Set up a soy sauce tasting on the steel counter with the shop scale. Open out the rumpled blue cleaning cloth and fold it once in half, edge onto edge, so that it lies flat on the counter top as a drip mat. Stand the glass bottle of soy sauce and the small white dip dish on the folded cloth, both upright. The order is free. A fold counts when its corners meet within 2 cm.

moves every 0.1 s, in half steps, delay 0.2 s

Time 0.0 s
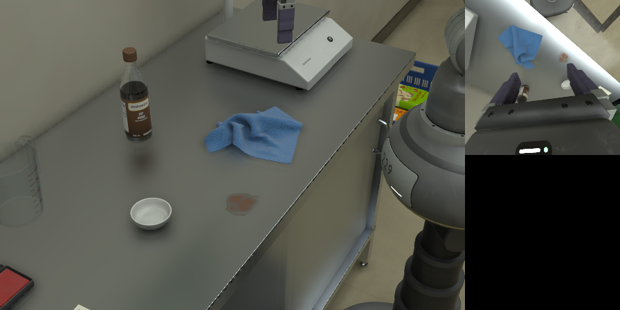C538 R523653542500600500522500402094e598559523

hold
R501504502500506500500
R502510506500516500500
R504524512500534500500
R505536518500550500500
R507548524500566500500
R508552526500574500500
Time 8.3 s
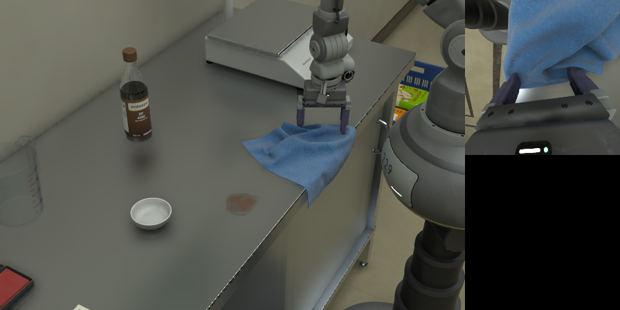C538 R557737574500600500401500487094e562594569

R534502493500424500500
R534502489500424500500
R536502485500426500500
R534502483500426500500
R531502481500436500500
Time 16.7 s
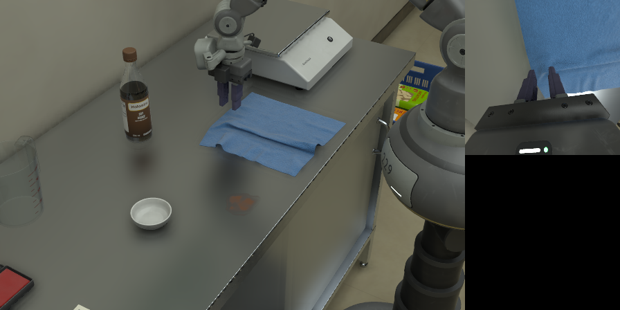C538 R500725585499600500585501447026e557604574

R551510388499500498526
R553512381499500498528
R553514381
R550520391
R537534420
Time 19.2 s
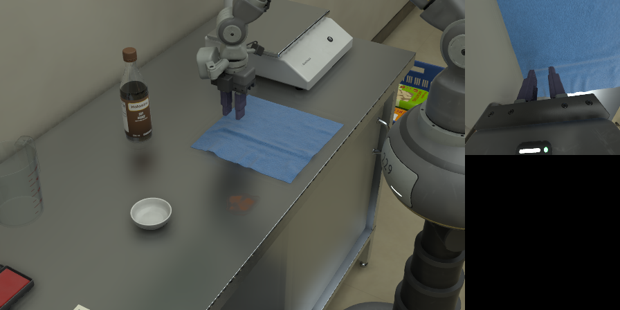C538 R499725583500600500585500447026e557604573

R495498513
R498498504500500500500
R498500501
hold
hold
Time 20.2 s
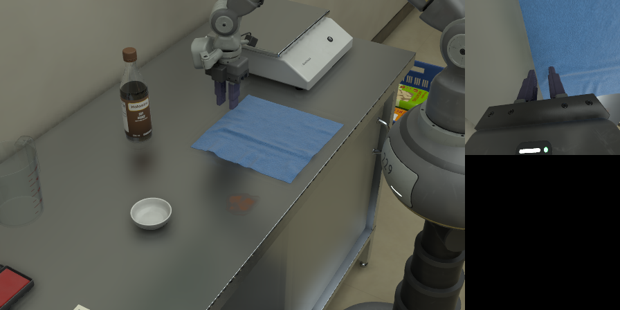C538 R497728587500600500584500446026e556608575

R499552498
R500538500
R500520500
hold
hold
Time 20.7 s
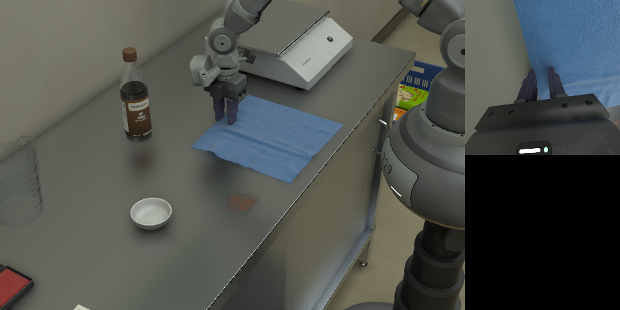C538 R497737587500600500584500446026e552615576

R500502500500500500490
R502502499500500500490
R502502499500500500490
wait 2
R500502500500500500492
R500502500500500500492
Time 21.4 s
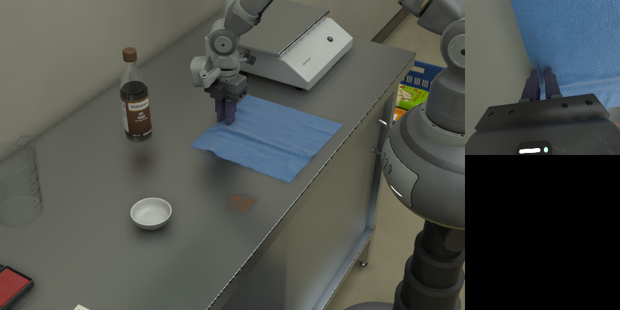C538 R497737587500600500584500446007e552615576

R502502499500500500495
hold
hold
hold
hold
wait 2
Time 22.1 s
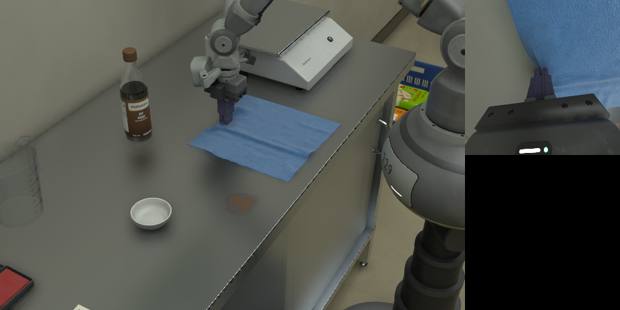C538 R497737587500600500584500446002e552615576

R502498499
R505490497
R510476493
R514462492
R516458491
R514464492
R510476493
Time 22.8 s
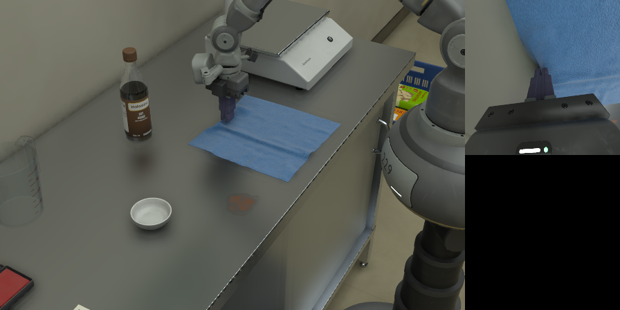C538 R499732586499600500584501446002e554610575

R505486497
hold
R500498500
hold
hold
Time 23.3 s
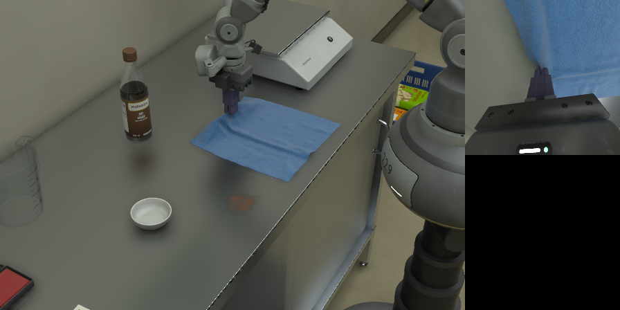C538 R500728585500600500584500446002e556607574

R513494491
R528488480
R550482467
R566480458
R576484451
R579490449
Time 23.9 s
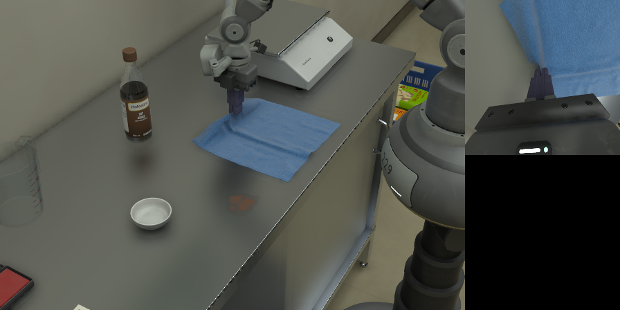C538 R507726580499600500584501446002e559600572

R578498447
R577502450
R574506452
R571510455
R563514458
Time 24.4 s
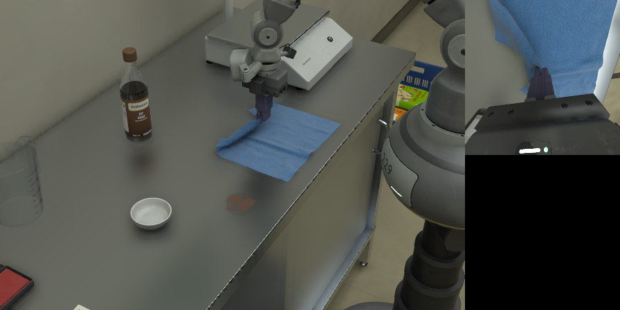C538 R525725569499600500584501446002e562590565

R558516461
R553518465
R550518467
R544520472
R535518477
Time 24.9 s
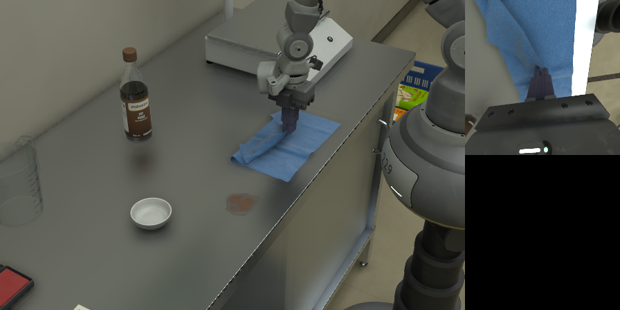C538 R538729561499600500584501446002e559588558

R524514485
hold
R506502498
R502500499
hold
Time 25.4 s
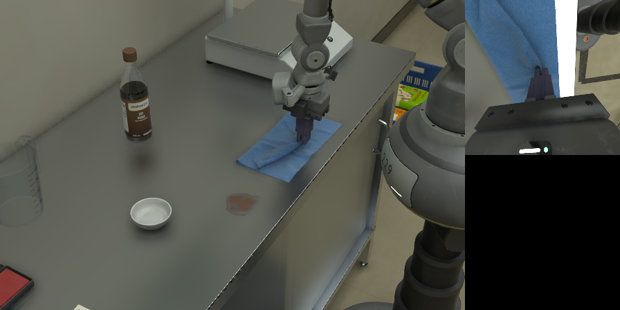C538 R543732557500600500584500446002e555589554

hold
R505506497
R508512494
R511516492
R510516493500500500518
R507510495
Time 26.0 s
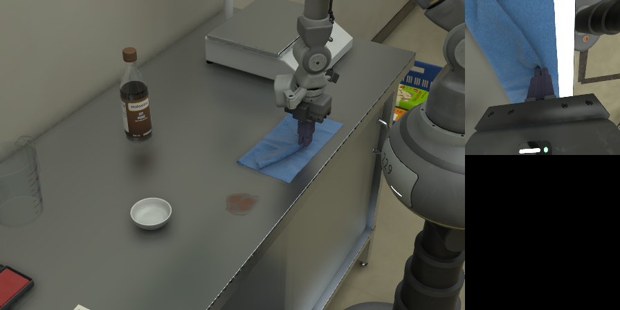C538 R544734557500600500584500446002e553591552

hold
hold
R500498500
R500484500
R497468502500502500500
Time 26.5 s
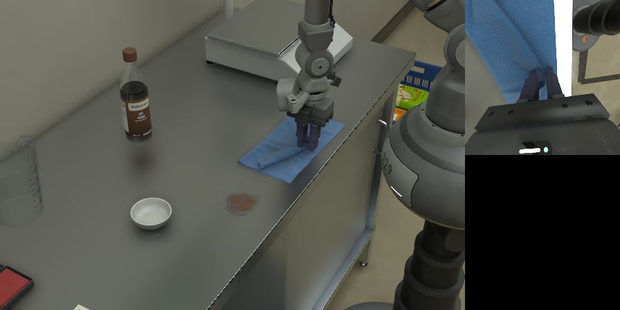C538 R545735556500600500584500446020e552592551

R490452507500510500500
R484448512500524500500
R476460517500548500500
R471476518500572500500
R466490521500586500500
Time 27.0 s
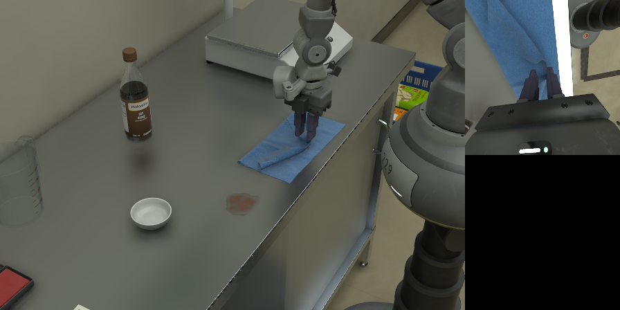C538 R542726558500600500572500431020e560585554

R465496523500590500500
R463498524500590500500
R463498524500590500500
R463498524500590500500
R466498524500590500500
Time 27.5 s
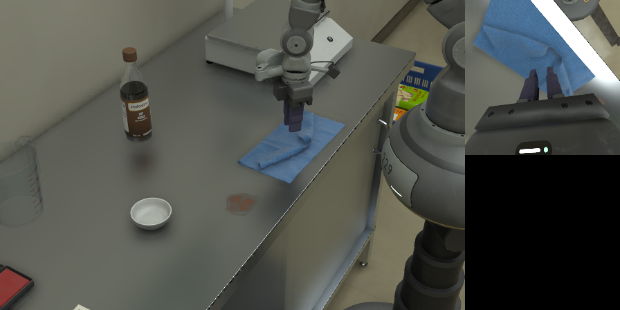C538 R533725563500600500510500400020e559586554

R465498523501586502500
R468498520501578502500
R474498516501560502500
R484500512500542500500
R492500506502522499500
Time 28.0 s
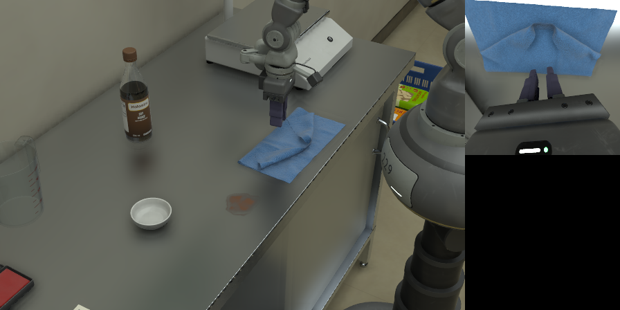C538 R527724568500600500455500411020e556588552

R495500503502510499500
hold
hold
hold
hold
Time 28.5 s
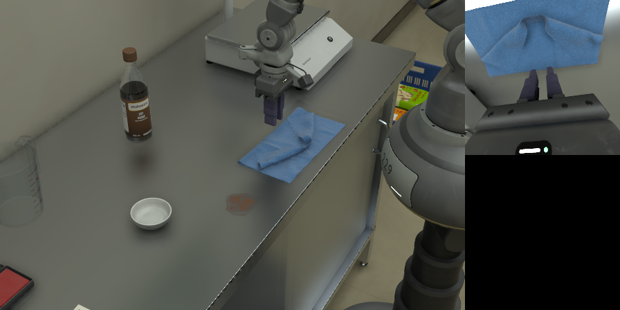C538 R525725568500600501446501416020e555588551

R496512498500504500540
R492528496500508500540
R492550496500510500540
R495560496500506500540
R499554498500502500540
R502538499500500500530
